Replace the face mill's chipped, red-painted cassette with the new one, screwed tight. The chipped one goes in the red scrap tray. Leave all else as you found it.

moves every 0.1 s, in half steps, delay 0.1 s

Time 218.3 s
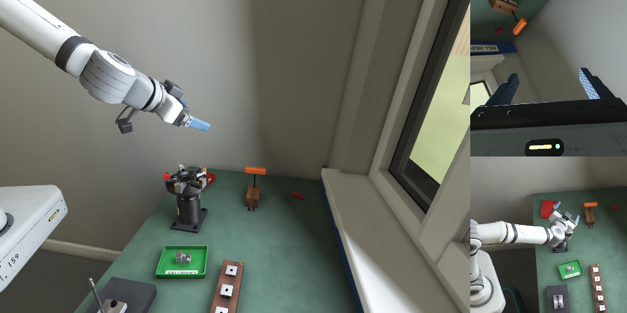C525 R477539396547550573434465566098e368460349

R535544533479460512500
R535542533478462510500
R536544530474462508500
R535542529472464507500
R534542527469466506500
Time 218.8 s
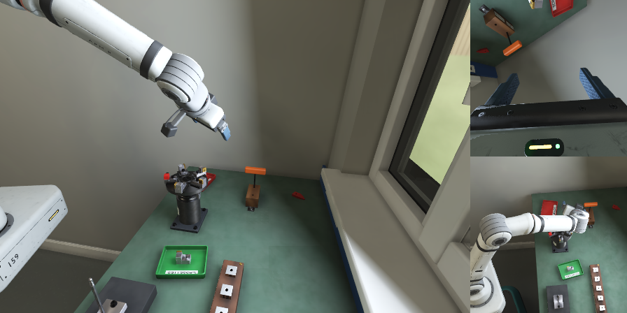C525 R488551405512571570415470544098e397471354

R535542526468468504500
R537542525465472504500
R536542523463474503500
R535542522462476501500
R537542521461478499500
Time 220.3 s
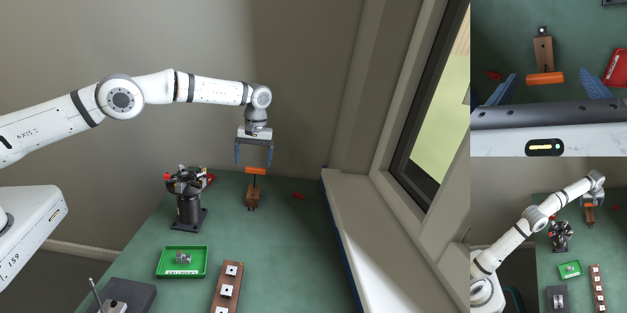C525 R519589423499600499402499520098e433524387

R500498500
hold
R501500502
R508508514502500499500
R516518525
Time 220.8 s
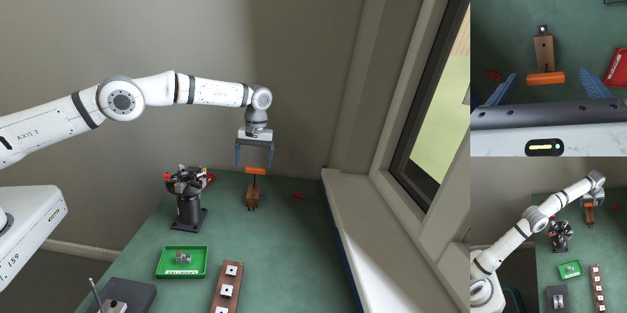C525 R519589423500600500402500520098e434525387

R516532525502498499500
R510542517
R502542508
R502542503
R501538502
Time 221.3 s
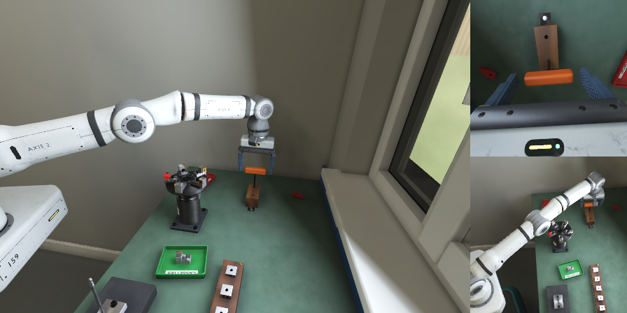C525 R522599428500600501402500519098e437540390

R500534500
R498520501
hold
R500500500
R499498498500500500460
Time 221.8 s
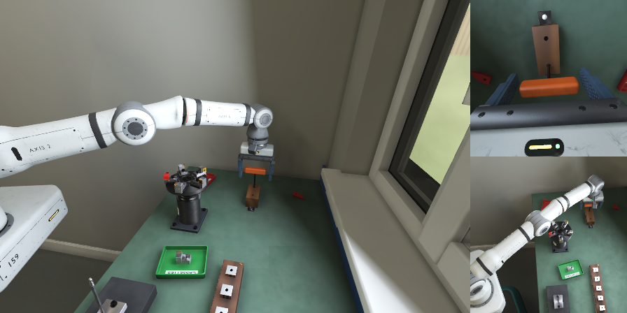C525 R522605428500600501402500519098e437542390

R499500498500500500460
R500500500500500500460
R500502500500500500460
R500500500500500500460
R500500500500500500490
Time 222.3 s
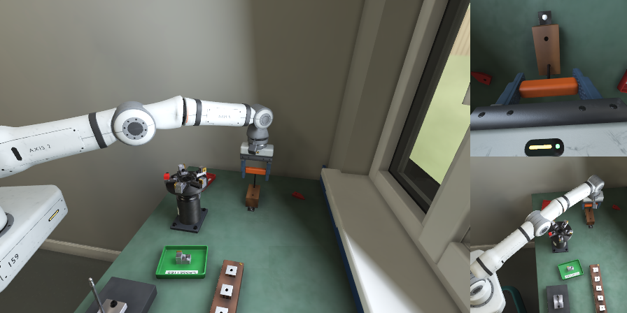C525 R522605428500600501402500519076e437542390

R500500500500500500490
R500500500500500500490
hold
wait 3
R500496500
R500484500e500484500
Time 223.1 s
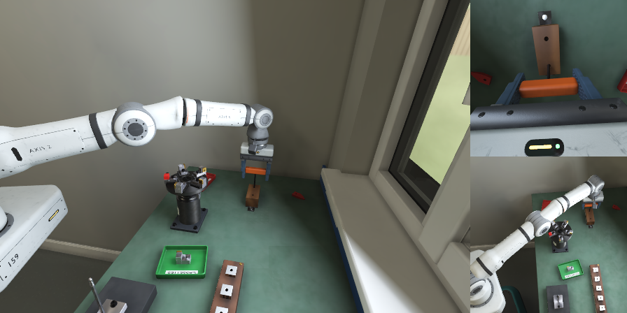C525 R522605428500600501402500519075e437542390

R500466500e500466500
R500452500e500454500
R499446498e500452500
R500446500e500456500
R498450501e500458500
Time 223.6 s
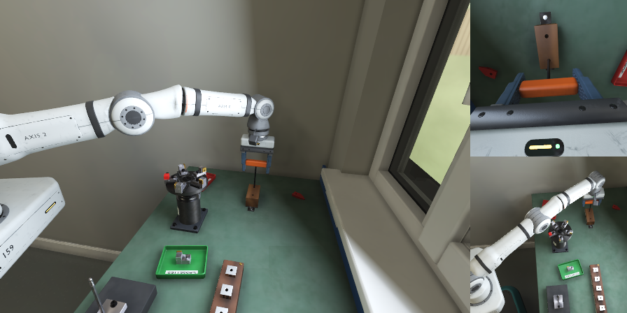C525 R522594428500600501402500519075e437531390

R498460501e500460500
R500474500e500464500
hold
hold
hold
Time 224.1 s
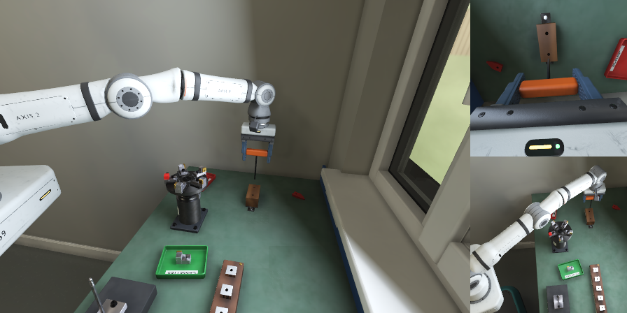C525 R522587428500600501402500519075e437524390

hold
hold
R494476497500502500500
R484456493500504500500
R466438480500510500500
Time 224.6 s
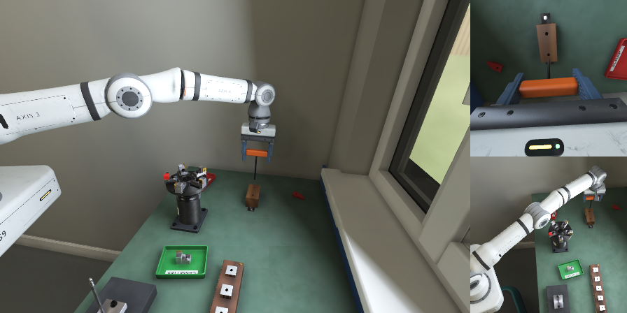C525 R521584428500600501402500520075e436517389

R448436472500516500500
R434436464500526500500
R425440460498534501500
R420448456499536503500
R417454455499536503500
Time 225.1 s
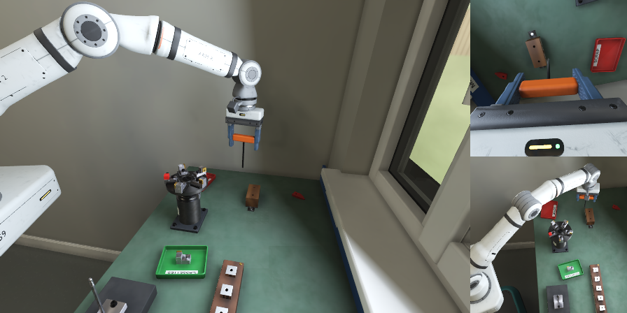C525 R508570421501600501407501538075e425488384

R414458454499536503500
R414462454498538501500
R413466452498538501500
R413470452499536503500
R411474452499534503500
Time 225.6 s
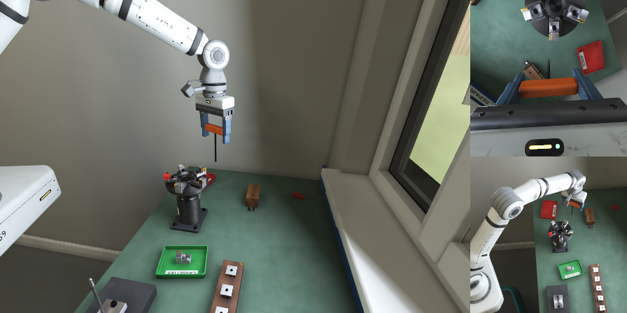C525 R485559409501600501426500567075e406463374

R411480452499534503500
R413488452498526501500
R420500456498516501500
R441514469499508503500
R465524483
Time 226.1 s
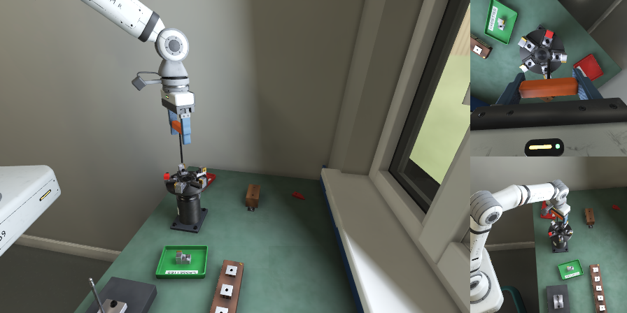C525 R462555396501600500445500584075e387450365

R487518493
R496506497
hold
hold
R503508496
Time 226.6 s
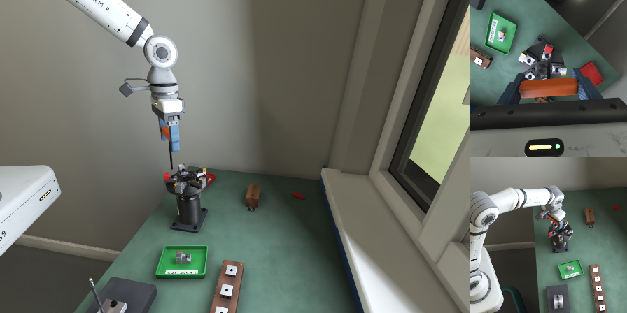C525 R457558394500600500446499584075e385449364

R502514492
R501514493
R499512498
R500512500
R500512500
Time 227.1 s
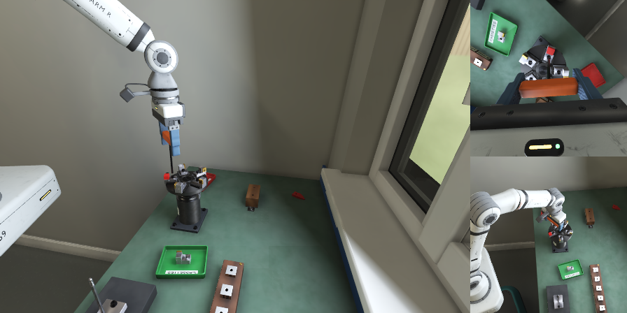C525 R458561393499600500446499584075e387450365

R500510500
R500508500499500498500
R498506501501492497500
R497504499500476496500
R497504499500444496500
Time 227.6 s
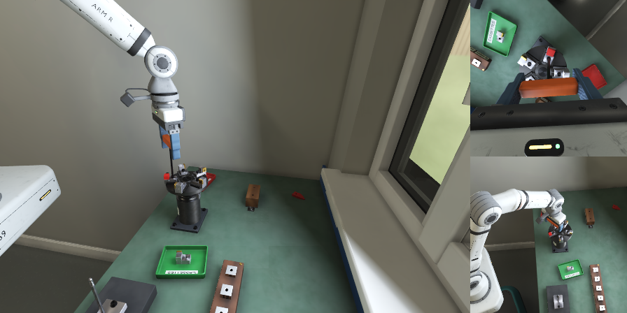C525 R457564393500600500444500583075e388450365

R498504501499412498500
R500502500500398500500
R500500500500394500500
R500500500499394498500
R500500500499394498500
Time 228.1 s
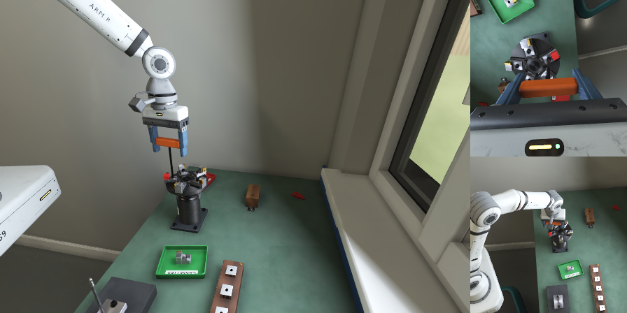C525 R457564393501600501403501522075e387450365

R500500500500394500500
R500500500500396500500
R500500500499396498500
R500500500499394498500
R500500500499394498500
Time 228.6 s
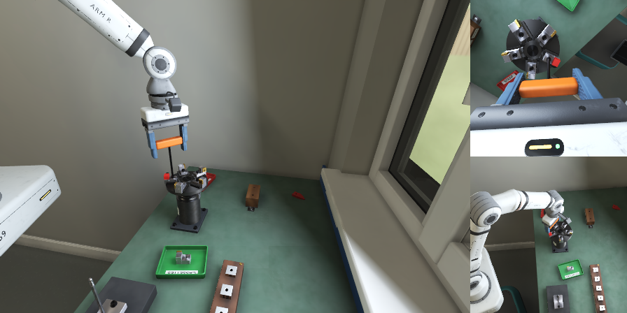C525 R457564393500600501427501432075e387450365

R500500500500394500500
R500500500499394498500
R500500500499396498500
R500500500500396500500
R502500499500394500500
